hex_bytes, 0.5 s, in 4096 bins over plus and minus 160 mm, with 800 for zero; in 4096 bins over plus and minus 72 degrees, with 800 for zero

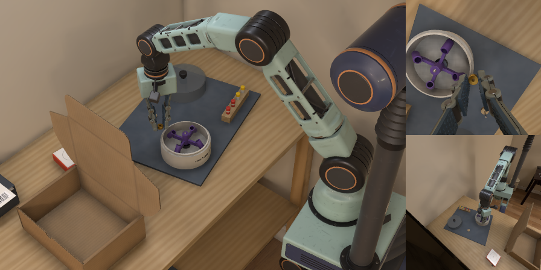R -134 1301 1348, -1 100 0, -97 0 -25, 17. Base. Camera 1418, -1 71 71, 100 1 0

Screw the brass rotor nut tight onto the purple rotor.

95A5177B17FE7FB670EB7800800800
